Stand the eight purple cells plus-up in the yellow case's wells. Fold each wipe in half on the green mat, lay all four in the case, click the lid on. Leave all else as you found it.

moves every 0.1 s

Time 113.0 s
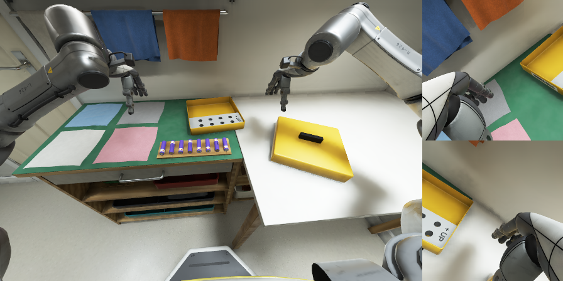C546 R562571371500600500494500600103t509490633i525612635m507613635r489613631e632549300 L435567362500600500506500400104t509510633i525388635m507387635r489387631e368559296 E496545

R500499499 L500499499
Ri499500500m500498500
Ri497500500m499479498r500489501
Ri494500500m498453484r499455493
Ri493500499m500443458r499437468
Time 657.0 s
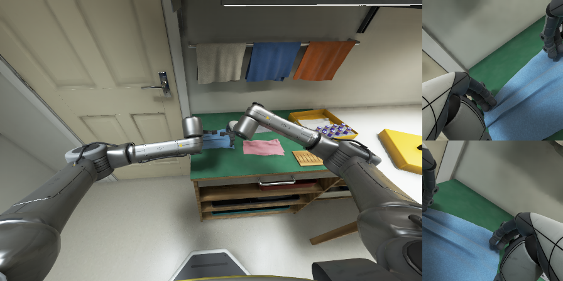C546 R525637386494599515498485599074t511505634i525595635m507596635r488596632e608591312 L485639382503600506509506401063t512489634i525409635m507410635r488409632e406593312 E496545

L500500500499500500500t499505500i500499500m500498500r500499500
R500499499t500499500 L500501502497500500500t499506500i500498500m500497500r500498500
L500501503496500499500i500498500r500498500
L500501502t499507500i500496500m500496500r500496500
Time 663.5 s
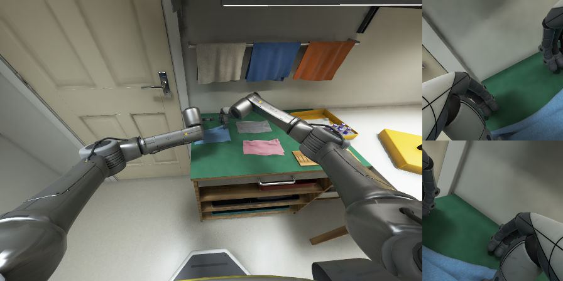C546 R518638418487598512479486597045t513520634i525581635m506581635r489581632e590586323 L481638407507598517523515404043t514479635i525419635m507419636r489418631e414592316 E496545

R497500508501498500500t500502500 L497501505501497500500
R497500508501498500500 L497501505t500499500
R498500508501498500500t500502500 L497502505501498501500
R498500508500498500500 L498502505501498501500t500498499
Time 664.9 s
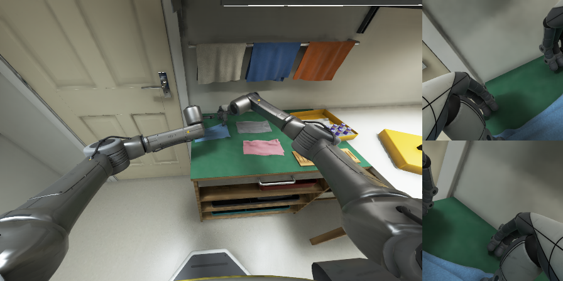C546 R516638424486598512474485596043t514521634i525581635m506581635r489581632e584585326 L480638411506598518528516405044t514479634i525419635m507419636r489418631e417591317 E496545

R499500501 Lt500499500
hold
Rt500501500 Lt500498499
R499498499
R499495498t500500501
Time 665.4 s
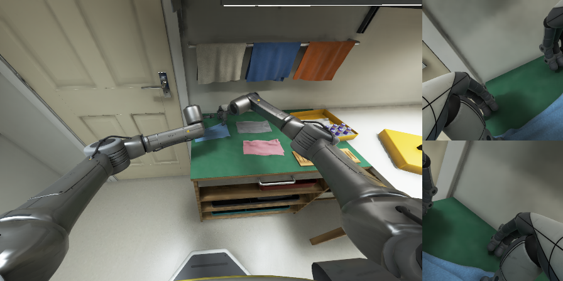C546 R516638424486598512474485595041t514523634i525581635m506581635r489581632e583585326 L479638411506598517529515405043t514479634i525419635m507419636r489418631e418591317 E496545

R499492498
R500491498t500498500
R501492496
R501495492
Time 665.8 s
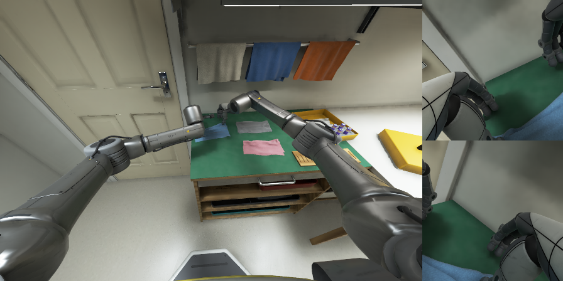C546 R516635424486598512474485595043t514522634i525581635m506581635r489581632e585583326 L479638411506598517529515405043t514479634i525419635m507419636r489418631e418591317 E496545

R502498488t500499500
R502499486
R503499487e507506495 L500500499
R502499487
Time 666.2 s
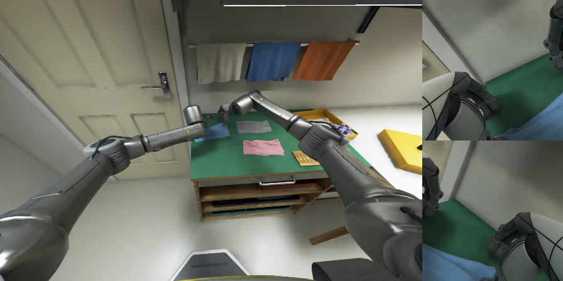C546 R517635419486598513474484595043t514521634i525581635m506581635r489581632e589584324 L479638411506598517529515405043t514479634i525419635m507419636r489418631e418591317 E496545

R501500489 Lt500500501
R501502493 L499500499
R500504497
R500505498
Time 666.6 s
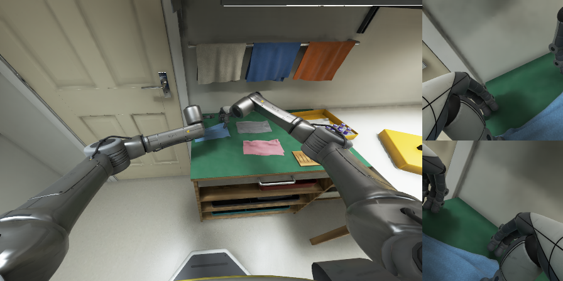C546 R518636416486598512474484595043t514521634i525581635m506581635r489581632e591586322 L479638411506598517529515405043t514478634i525419635m507419636r489418631e418591317 E496545

R500504498
R500504498
R499504500
R499502502 Lt500501500
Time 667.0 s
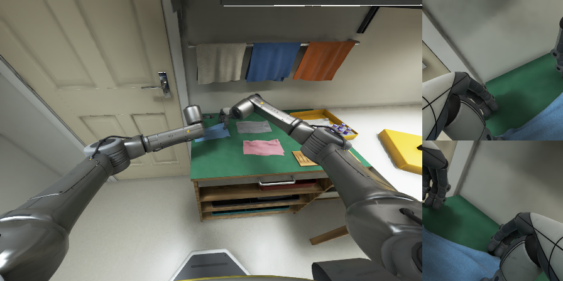C546 R518638416486598512474485595044t514520634i525581635m506581635r489581632e591587322 L479638411506598517529515405043t514478635i525419635m507419636r489418631e418591317 E496545

R498500504
R498500505
R498500506t500502500 Lt500501499
R498500506 L499500500
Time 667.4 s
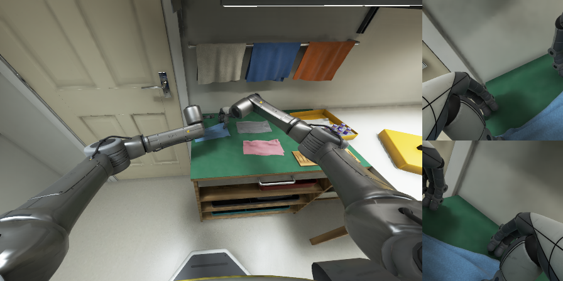C546 R517638418486598512474485595046t513519634i525581635m506581635r489581632e589586323 L479638411506598517529515405043t514479634i525419635m507419636r489418631e418591317 E496545

R498500506t501503500 L499500501
R498500506t501504500 Lt500501500
R498500505t501504500 L500500501
R498500505t501504500
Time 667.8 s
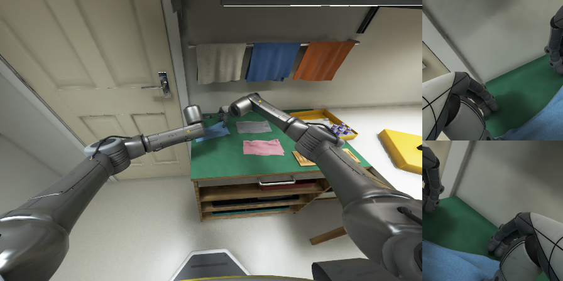C546 R517638421486598512474485596044t514520634i525581635m506581635r489581632e586586324 L479638412506598517529515405044t514480634i525419635m507419636r489418631e418591317 E496545

R498500506 L499500501t500500501
R498500506 Lt500499501
R499500506t501503500 L499500501
R499500506 L500501501
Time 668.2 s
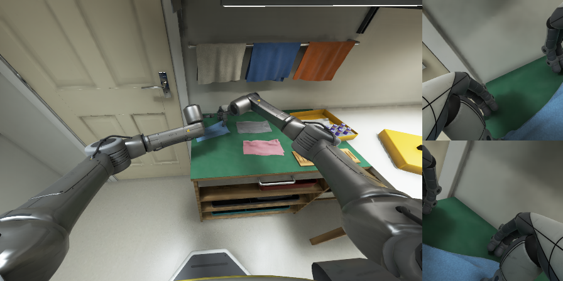C546 R516638424486598512474485595043t514521634i525581635m506581635r489581632e584585326 L479638412506598517529515405045t513481634i525419635m507419636r489418631e418591317 E496545

R499500505 L500501501t500498500
Lt500497500
R499500500
hold
Lt501497499
R499499499 L499499500
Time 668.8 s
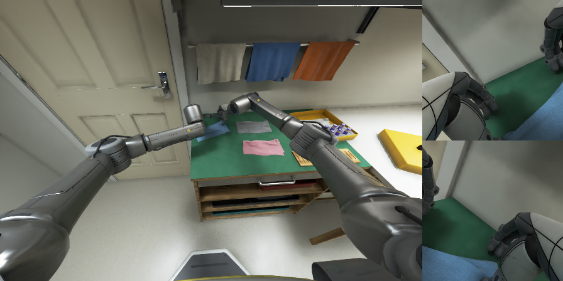C546 R516638425486598512474485595043t514522634i525581635m506581635r489581632e582585326 L479638412506598517529515405044t514479634i525419635m507419636r489418631e419591317 E496545

R499496499 L499496500
R500493499 L500492499t500499500
R500491498t500499500 L500490497t500501500
R500490496t499496500i500501500m500502500r500502500 L501490495500499501500t499504500i500498500m500498499r500498500
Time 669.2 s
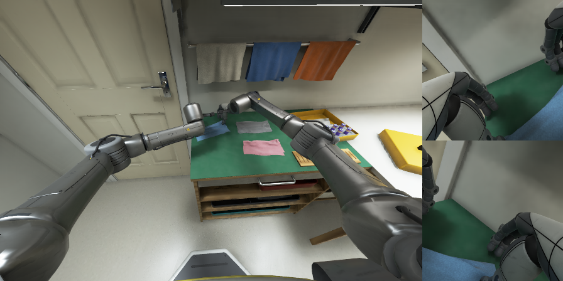C546 R516636425486598512474485595041t514523634i525581635m506581635r489581632e583584326 L479636412506598518529515406042t514477634i525419635m507419636r489418631e418590317 E496545

R501492493500499500500 L502493490m500498500
R503494489500499499500i500502500m500502500 L503495485500498502500i500498500m500498500r500498500
R503496486t499497500i500503500m500503500r500503500 L503498482499498502500t499503500i500497500m500497500r500498500
R503496485500500498500m500502500r500502500 L504498482499498502500r500498500e501500501
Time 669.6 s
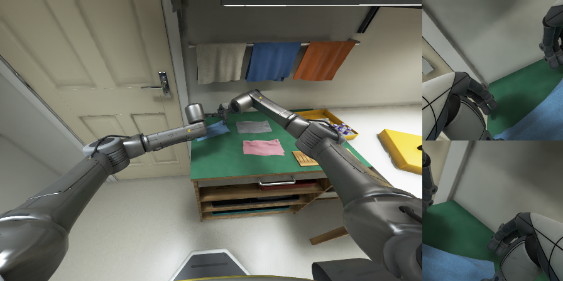C546 R517634421487598512473484595048t513519634i525583635m506583635r489584632e587583325 L480634407503598517531516406049t513481634i525417635m507417635r489416631e417591317 E496545

R504498484500500498500t499495500i500504500m500504500r500504500 L504499482499498502500t499504500i500497500m500497500r500497500
R503498485500499498500t500498500i500502500m500502500r500502500 L504499482499498503500t500502500
R503500487t499496500i500504500m500504500r500504500 L504499483499498503500t499504500i500497500m500496500r500496500
R502502490 L503501485499498502500m500497500
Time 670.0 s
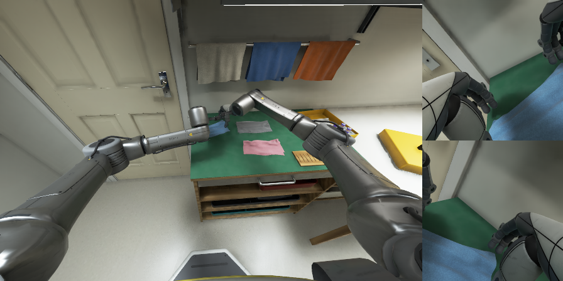C546 R519633416490599513472485595056t513515634i525587635m506587635r488587632e592583323 L482633400499599517533516407056t513485634i525413635m507413635r489413631e417591316 E496545

R500505493500500500500i500502500 L502504490t500502500i500498500
R500506496 L501506494
R499505497 L500506497
R500504498 L499506497
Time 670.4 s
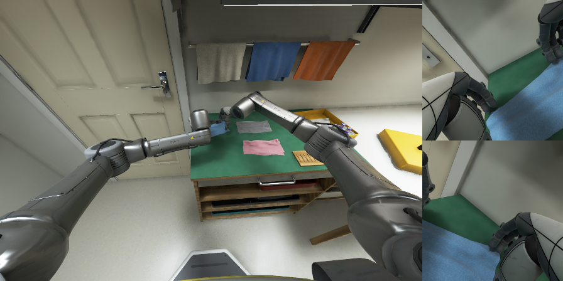C546 R519636414489599513473485595060t512513634i525589635m506589635r488589632e593584322 L483636397498599516534516407059t512487634i525412635m507411635r489411631e417593315 E496545

R500503498 L499505498
R500503497 L500504498
R500501494500501500500 L500501497500501500500
R501500492500502500500i500501500m500501500r500501500 L500500495500502500500t500501500i500499500m500499500r500499500
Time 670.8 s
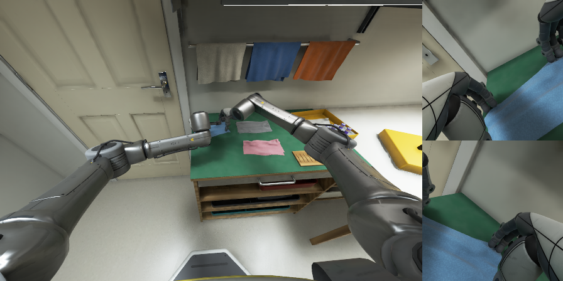C546 R519637413490599513473485595059t512513634i525589635m506589635r488589632e594585322 L483637397498599516533516407059t513487634i525412635m507411635r489411631e417594315 E496545

R502499490500503500500e502506497 L500500495500503500500
R502499489t500497499 L500500495500503500500t500503500i500499500m500499500r500499500
R501499489500502499500 L500500494500502500500i500499500
R501499490500503499500t499496499i500501500m500501500r500501500 L501500494500502500500t499504501i500499500m500499500r500499500
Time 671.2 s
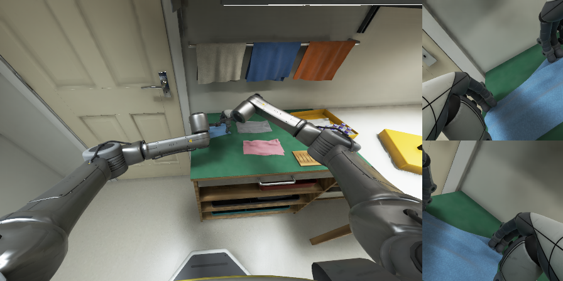C546 R520637410490599513476485596061t512512634i525589635m507590635r488590632e596586320 L483638395499599516530516406059t513486634i525410635m507410635r489410631e415594314 E496545

R501499490500503500500t500498500 L501500495500503500500
R501499490500502500500i500501500r500501500 L500500495500503500500t499506500i500499500m500499500r500499500
R502499490500502500500 L500500494500502500500t499507500e496498500
R502499490500502500500i500501500m500501500r500501500 L500500494500502500500t499508500i500499500m500499500r500499500
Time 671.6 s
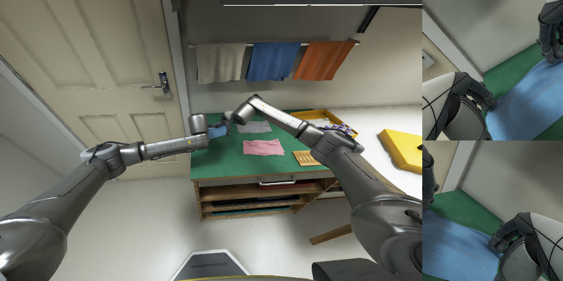C546 R521637406491599514480485597064t512510633i525590635m507591635r488591632e599587319 L483637393499599516527515405061t512487634i525409635m507409635r488409631e414594314 E496545

R501499490500503500500 L500500495500503500500
R501499490i500501500m500501500r500501500 L500500495t499507500i500499500m500499500r500499500
R501499490500502500500 L500500494500502500500t499507499
R502499490500502500500t500499500i500501500m500501500r500501500 L501500494500503500500t499507499i500499500m500499500r500499500
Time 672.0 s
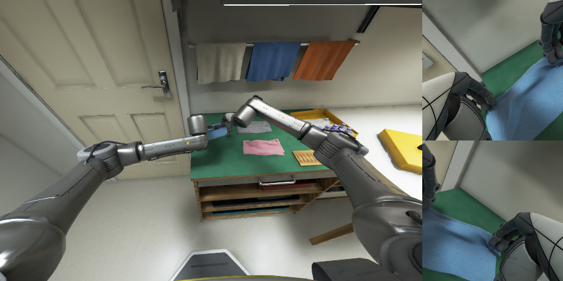C546 R521637402491599514483484597065t512510633i525591635m507592635r488592632e601587317 L484637392500599516524515404065t512490634i525409635m507409635r488408631e412594314 E496545

R502499490500503500500 L501500494t499506499
R501499490i500501500m500501500r500501500 L500500495501502500500t499505500i500499500m500499500r500499500
R501499490499502499500 L500500495501503500500
R501499490500502499500t500499500i500501500m500501500r500501500 L500500494500503500500t499505500i500499500m500499500r500499500
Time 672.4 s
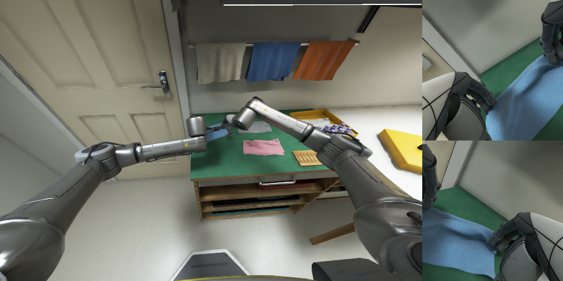C546 R522637398492599514486485598067t512509633i525592635m507592635r488593632e603588316 L484637390500599516520516403068t512492634i525408635m507408635r488407631e411594313 E496545

R501499490500503500500 L500500494500502500500
R502499490500503500500i500501500m500501500r500501500 L500500495500502500500i500499500m500499500r500499500
R502499490 L501500495500503500500
R502499490500502500500t500499500i500501500m500501500r500501500 L501500494t499505500i500499500m500499500r500499500
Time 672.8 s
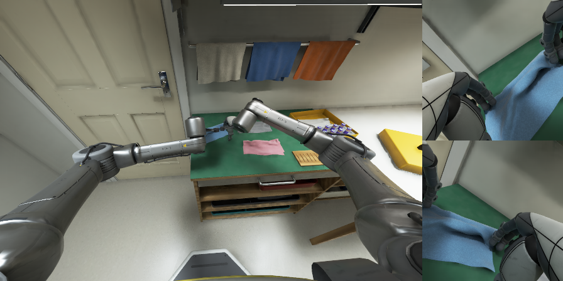C546 R523637395492599515490484598068t512509633i525593635m507593635r488594632e604589315 L484637388501599515516515403070t511493634i525407635m507407635r488406631e409594313 E496545

R501499490500503500500 L501500494501502500500
R502499490t500498500i500501500m500501500r500501500 L500500494501503500500i500499500m500499500r500499500
R501499490500502500500 L500500494500503500500
R502499490499503500500i500501500m500501500r500501500 L500500495500502500500t499505499i500499500m500499500r500499500
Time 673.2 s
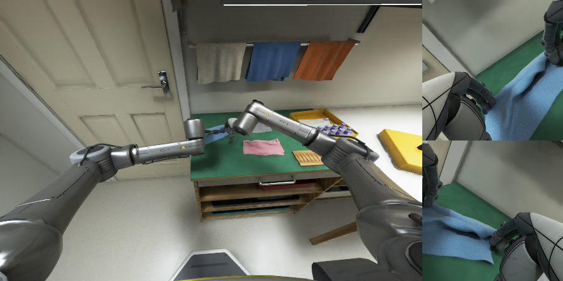C546 R524637391492599515493484599070t512507633i525594635m507594635r488595632e606589313 L485637386501599516513515402072t511494634i525406635m507406635r488405631e408594312 E496545

R501498490 L501500495500502500500
R502499490500502499500i500501500m500501500r500501500 L501500495500503500500i500499500m500499500r500499500
R502499490500502499500 L500500494
R501499491500502500500 L500500495501502500500
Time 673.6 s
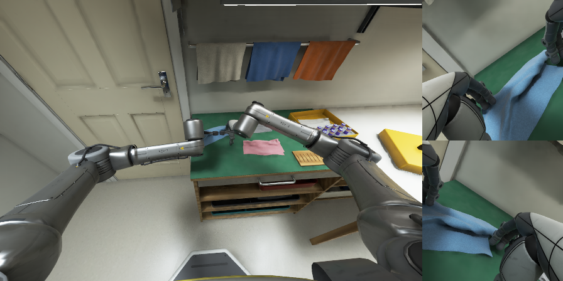C546 R525637387493599515497485599072t511507633i525595635m507595635r488596632e607589312 L485637385502599515510515402074t511495633i525405635m507405635r488404631e407594311 E496545

Lt500503500
Lt500502500
hold
hold
R500494499
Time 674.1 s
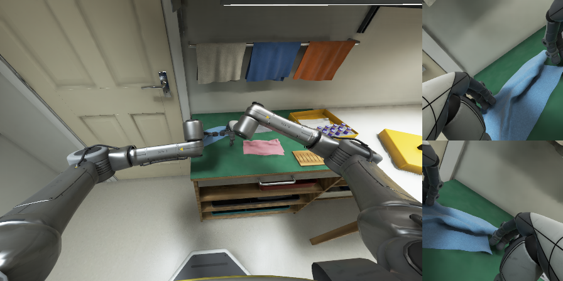C546 R525637386493599515498485599072t511507633i525595635m507595635r488596632e608590312 L485637384502599516509515402073t511495634i525405635m507405635r488404631e406595311 E496545

R500488499e497499502 Lt500502500
R500484499
R499485500t500502500i500498500m500498500r500499500
R496486506499498499500t500505500i500497500m500499500r500498500
